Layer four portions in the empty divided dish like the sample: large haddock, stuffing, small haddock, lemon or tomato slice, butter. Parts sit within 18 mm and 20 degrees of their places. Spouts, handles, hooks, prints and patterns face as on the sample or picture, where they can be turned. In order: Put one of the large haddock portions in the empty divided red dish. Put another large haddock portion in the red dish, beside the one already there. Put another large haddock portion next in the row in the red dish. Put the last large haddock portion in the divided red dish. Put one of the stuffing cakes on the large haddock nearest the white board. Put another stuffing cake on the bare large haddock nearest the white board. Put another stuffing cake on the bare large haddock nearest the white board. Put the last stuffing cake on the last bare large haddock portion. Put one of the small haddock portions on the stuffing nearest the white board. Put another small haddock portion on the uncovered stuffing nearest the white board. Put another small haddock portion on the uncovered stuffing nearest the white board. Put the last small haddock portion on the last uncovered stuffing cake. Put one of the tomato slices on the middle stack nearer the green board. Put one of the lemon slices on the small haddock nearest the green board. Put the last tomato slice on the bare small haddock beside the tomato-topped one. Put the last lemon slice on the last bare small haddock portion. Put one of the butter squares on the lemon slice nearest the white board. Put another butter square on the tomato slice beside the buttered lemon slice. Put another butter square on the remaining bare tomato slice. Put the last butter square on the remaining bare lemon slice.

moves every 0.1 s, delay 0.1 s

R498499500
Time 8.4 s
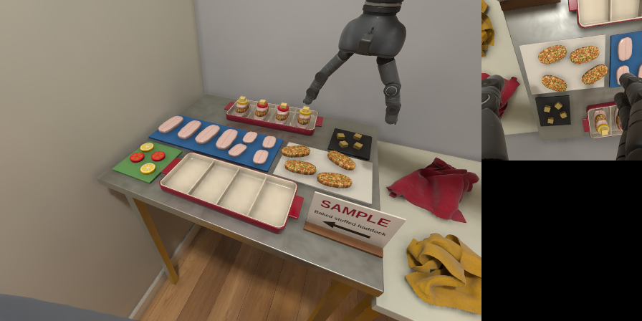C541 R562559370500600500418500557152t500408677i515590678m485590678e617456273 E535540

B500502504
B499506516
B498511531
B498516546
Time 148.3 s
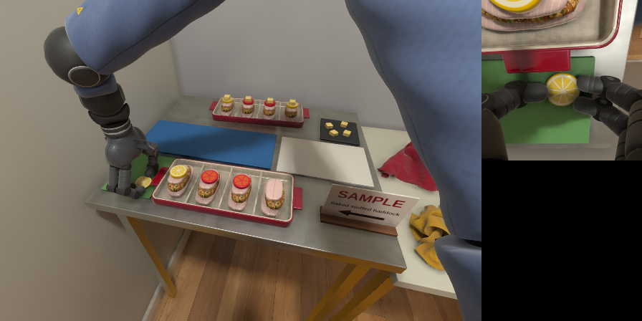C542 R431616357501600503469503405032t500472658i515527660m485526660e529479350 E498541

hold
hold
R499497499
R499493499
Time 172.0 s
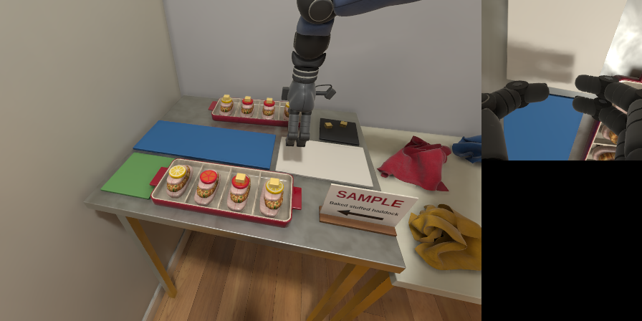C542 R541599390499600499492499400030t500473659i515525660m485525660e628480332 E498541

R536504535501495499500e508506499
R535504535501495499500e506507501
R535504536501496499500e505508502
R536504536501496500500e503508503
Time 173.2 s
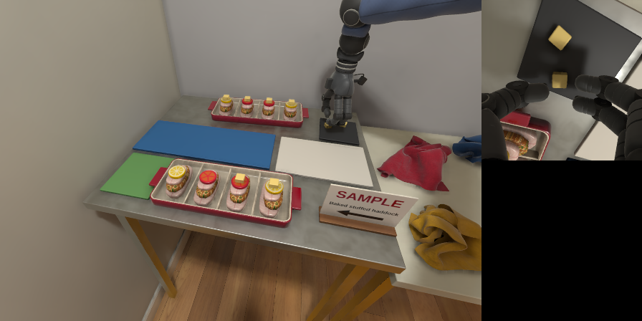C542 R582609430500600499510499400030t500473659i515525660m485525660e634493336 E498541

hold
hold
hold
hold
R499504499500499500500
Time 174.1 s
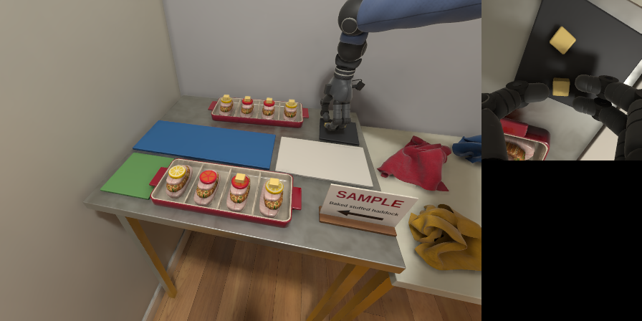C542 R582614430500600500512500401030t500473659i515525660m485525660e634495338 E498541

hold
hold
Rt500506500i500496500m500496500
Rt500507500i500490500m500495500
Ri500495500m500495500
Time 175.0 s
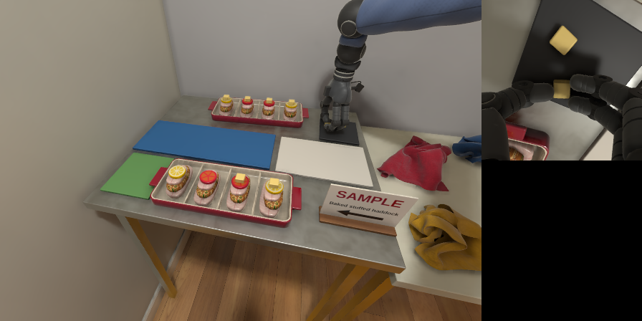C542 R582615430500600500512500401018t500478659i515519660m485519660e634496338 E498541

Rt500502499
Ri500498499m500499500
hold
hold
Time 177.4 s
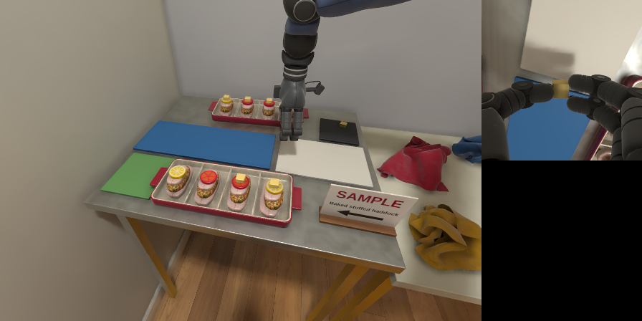C542 R532599393501600501499501400016t500479659i515517660m485518660e622483338 E498541

R457493469499504501500
R457495468499504500500
R457495468500504500500e474494509
R457494468500503501500e473494508
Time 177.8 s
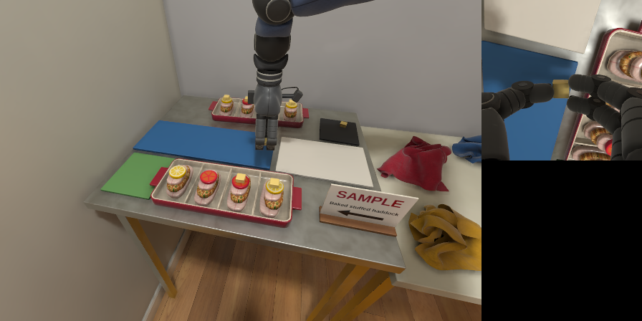C542 R514598380501600500493500400016t500479659i515517660m485518660e612480342 E498541

R457493468500503501500e473495508
R457494468499504501500e470496509
R457496469499504500500
R458499469499503500500
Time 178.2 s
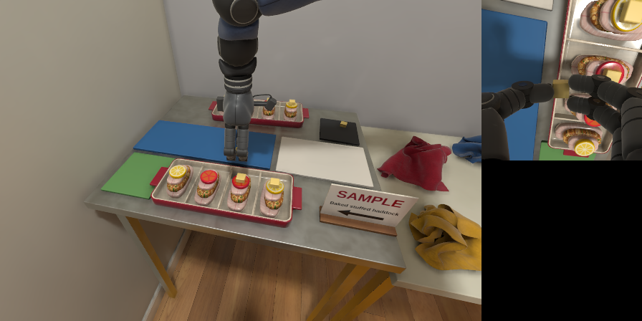C542 R496595366500600501488501401016t500479659i515517660m485518660e599476345 E498541

R461504471500503501500
R471510478500503501500
R481515485e482508510
R491513493
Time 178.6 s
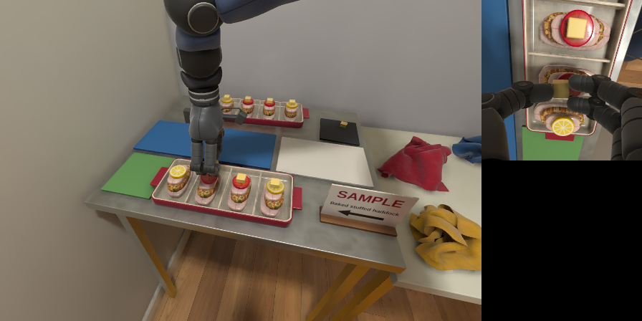C542 R481597355500600501483501401016t500479659i515517660m485518660e585476350 E498541

R496508497
R499503499
hold
hold
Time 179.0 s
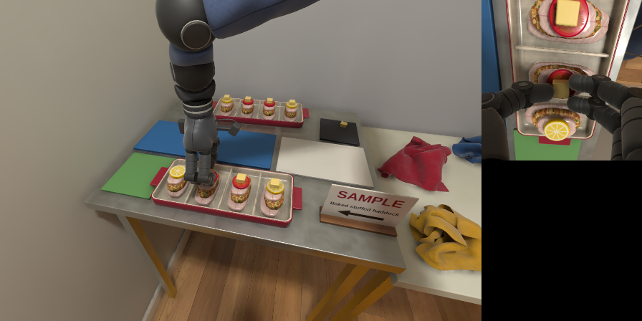C542 R478602353500600500483500401016t500479659i515517660m485518660e581478352 E498541

hold
R499500499t500501500i500499500
Rt500501500i500499500m500499500
R500500499t500498500i500502500m500502500
Rt500497500i500503500m500503500
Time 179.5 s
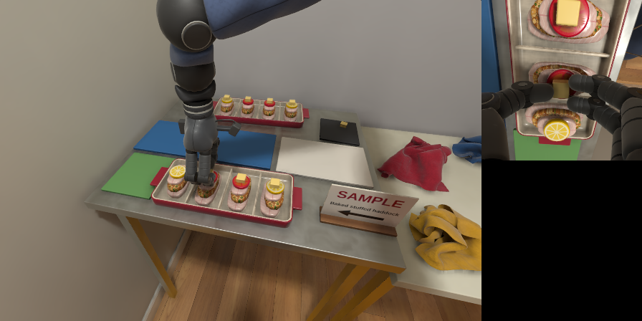C542 R478602353500600500483500401017t500478659i515518661m485518660e581479352 E498541

R499498499t500496500i500504500m500505500
R499497499t500495500i500507500m500506500
R499492499t500497500
R501487500
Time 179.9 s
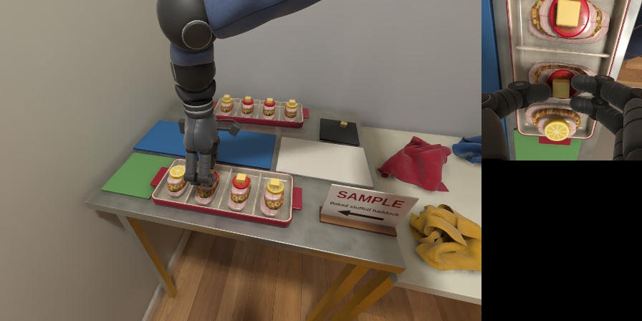C542 R478602353500600500483500401026t500474659i515522661m485523660e582479352 E498541

R510482506
R522482514500501500500
R533488521e534498489
R541496526500502500500e537502489
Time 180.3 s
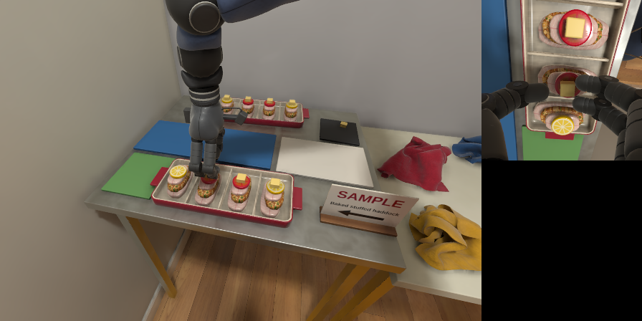C542 R484596356500600500482500402030t500473659i515526661m485525660e588476349 E498541

R544501529500503499500
R544503529500503499500
R542503529500503500500
R543503528501504499500e533509490
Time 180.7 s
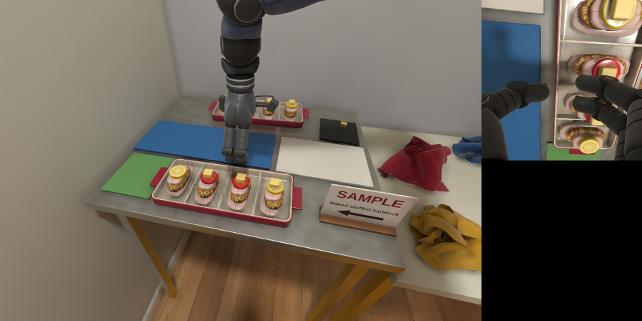C542 R502595369500600499479499402030t500473659i515526661m485525660e604478344 E498541

R544503528501504499500e530507489
R542503528501504499500e529508490
R543503528501504499500e527510492
R543504529501504499500e525511492
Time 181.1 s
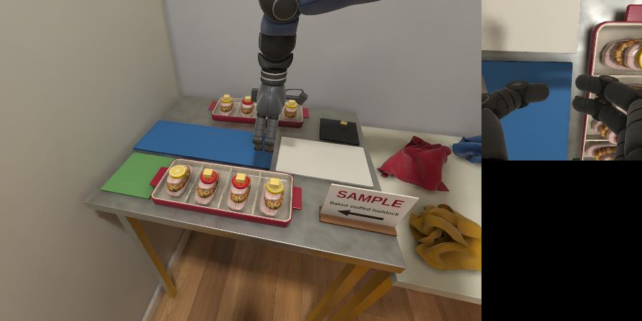C542 R521597381499600499473499404030t500473659i515526661m485525660e618482340 E498541

R543503529500504499500e524510491
R543503528500504499500e522510492
R543503528501504499500e520510493
R543503529501504499500e518510494
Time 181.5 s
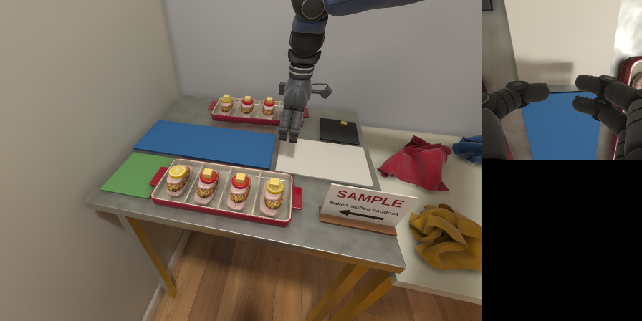C542 R540599394500600499468499405030t500473659i515526661m485525660e628486336 E498541

R543503529501504499500e516510494
R543503528501504499500e514509495
R543503528501504499500e512509497
R543503529501505499500e510509498
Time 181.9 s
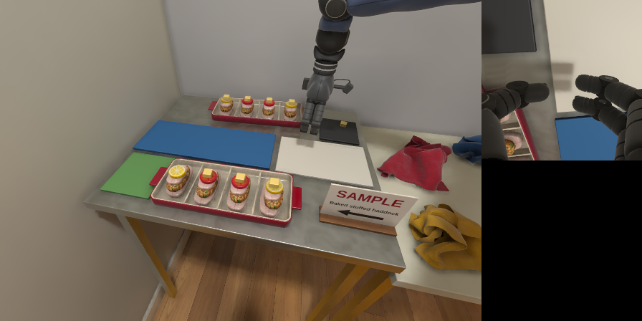C542 R559601407500600499462499407030t500473659i515526661m485525660e636490333 E498541

R543503529501505499500e508509499
R543503529501504499500e506509501
R543504528501504499500e504509503
R542505528501504499500e503510504
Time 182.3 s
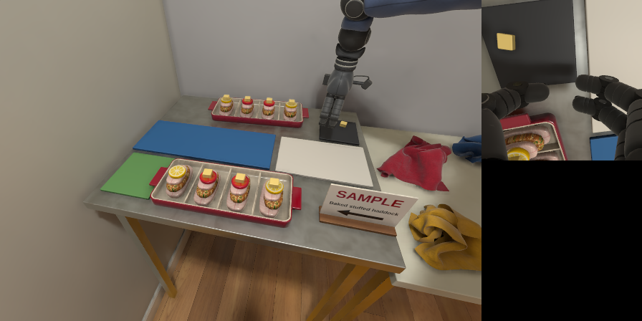C542 R578603420500600499456499410030t500473659i515526661m485525660e639493332 E498541

R536508524501504499500e501511506
R528510519501503499500e500512507
R517511511501503499500e500511506
R507510505
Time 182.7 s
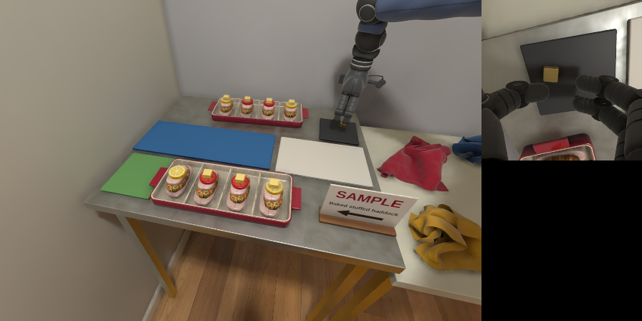C542 R594608431500600499451499413030t500473659i515526661m485525660e640497334 E498541

R501505501
hold
hold
hold
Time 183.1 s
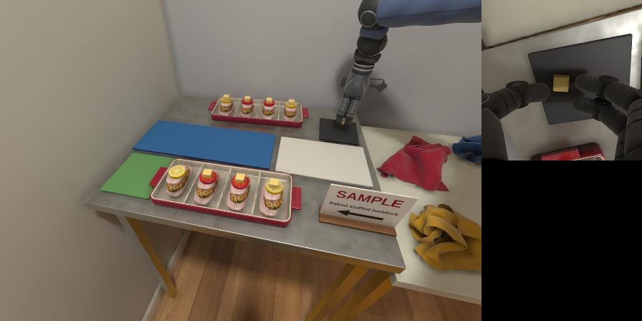C542 R597610432500600500450500413030t500473659i515526661m485525660e640498334 E498541

R499499499
R499502499
R500507499
R500509499500499500500
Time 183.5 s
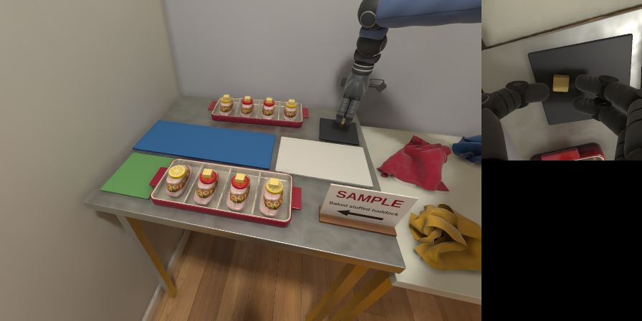C542 R597611432500600500450500413030t500473659i515526661m485525660e640499335 E498541

R499508499
R499504499500499500500
R499501499
hold
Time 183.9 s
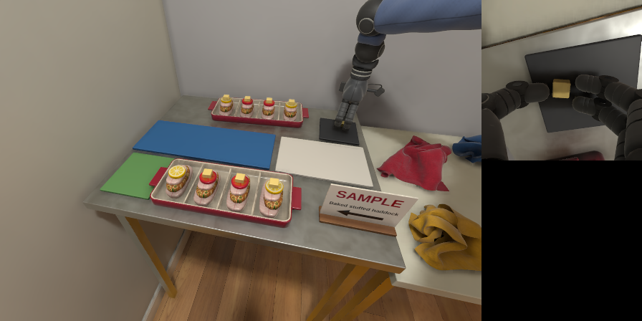C542 R597615432500600500451500413030t500473659i515526661m485525660e641501335 E498541

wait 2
Rt500508500i500494500m500495500
hold
Ri500494500m500495500
Ri500494500m500495500
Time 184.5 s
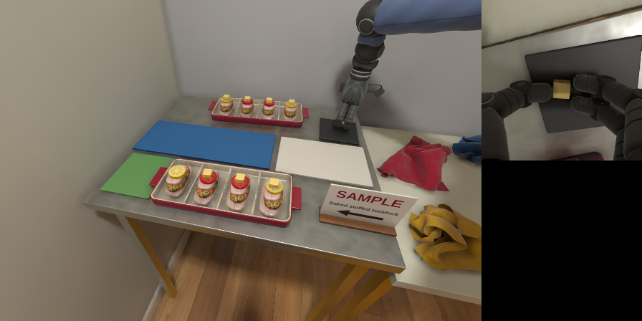C542 R597615433500600500451500413021t500478659i515522661m485522660e641501335 E498541

Rt500497499i500499499m500499500
Rt500499498i500498498m500499499
Rt500501498
Rt500503499m500498499
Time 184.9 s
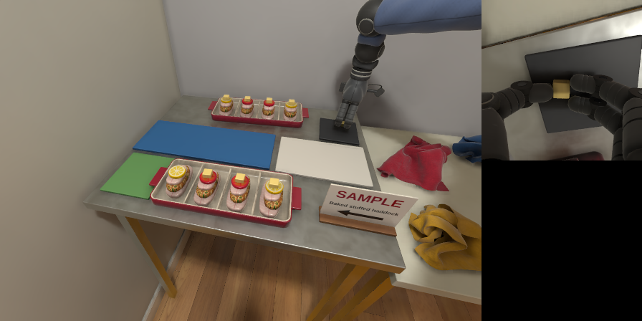C542 R597615433500600500451500413019t500478659i515519660m485519660e641501335 E498541

hold
Ri500499500
hold
R499496499
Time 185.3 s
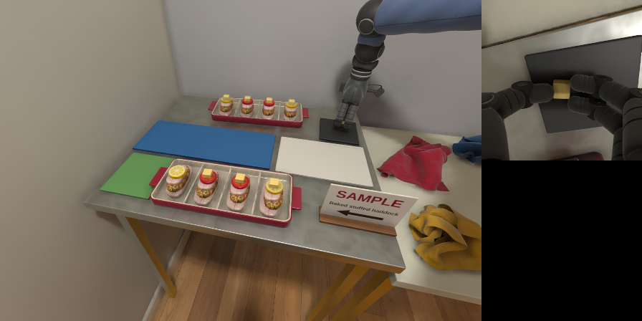C542 R597615433500600500451500413018t500479658i515519660m485519660e641501335 E498541

R499493499i500498500
R496487497
R491479495
R480475489500499500500
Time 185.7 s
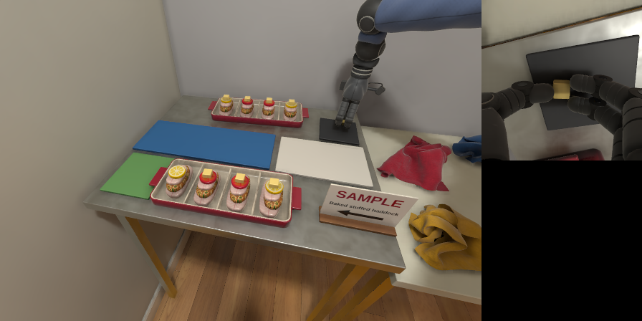C542 R596613432500600500451500413018t500479658i515519660m485519660e641500335 E498541

R466478481e494488498
R456484476500498500500e493490500
R452489474500498500500e492492502
R452494473499498500500e491496505
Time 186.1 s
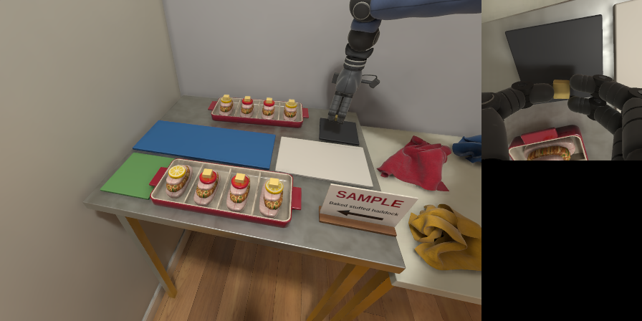C542 R583604426500600500453501412017t500479658i515519661m485519660e639494333 E498541

R451495474499497501500e489496506
R451495474499496501500e487495507
R450494473500496500500e486495508
R450494473500497500500e485496509
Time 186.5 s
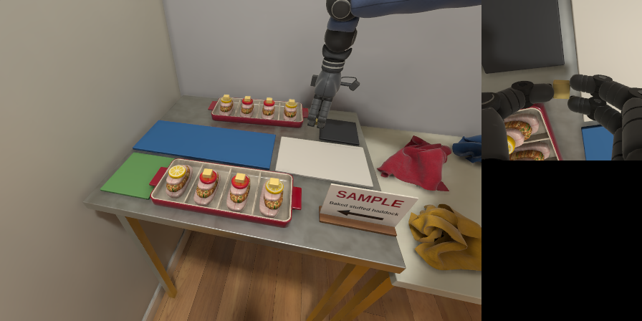C542 R563602414500600500457500410017t500479658i515519661m485519660e634491335 E498541

R451494474499497501500e483496510
R451495474499496501500e481496510
R451495473499496501500e479495511
R451495473500497501500e478495511
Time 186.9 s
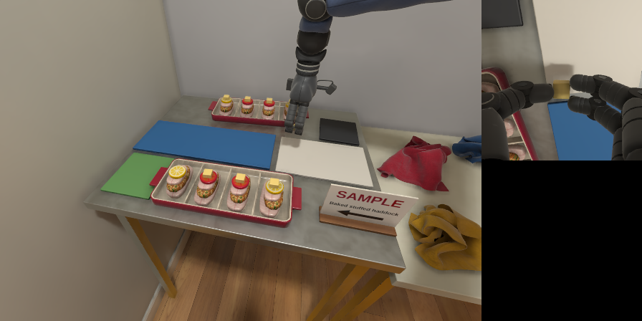C542 R542601403501600500462501408017t500479658i515519661m485519660e626487339 E498541

R451494474500497501500e476496512
R451495474499496500500e474496512
R451495474499497500500e472496512
R451495474500497501500e471496512
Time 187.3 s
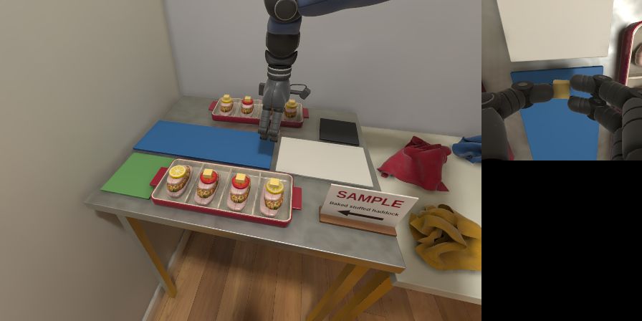C542 R521599392500600500466500406017t500479658i515519661m485519660e615484343 E498541

R451494474500496501500e470496511
R452495473499496501500e468496511
R451495473499497500500e465496511
R451494474500497500500e464496510
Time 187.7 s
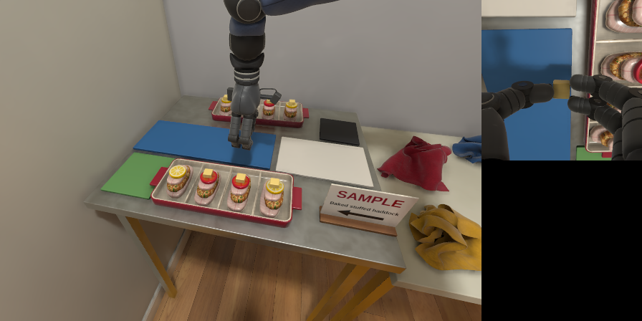C542 R501597381500600500471500404017t500479658i515519661m485519660e601481348 E498541

R451495474500497501500e463497509
R451495474500496501500e463497508
R452495474500496501500e461498507
R453498474500497500500e460500506
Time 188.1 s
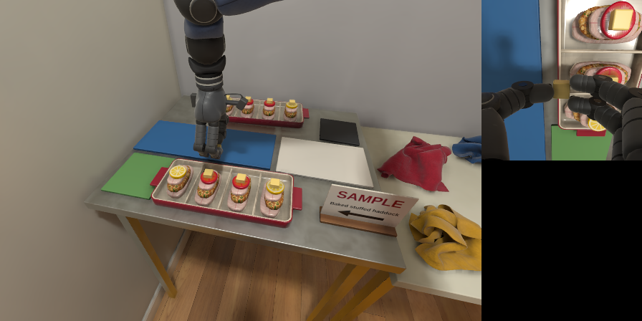C542 R480596370500600500476500403017t500479658i515519661m485519660e583478351 E498541

R453501475500497500500e460501506
R460507479e465505507
R472514485499498501500t500501500i500498499m500498499e475510509
R485516491
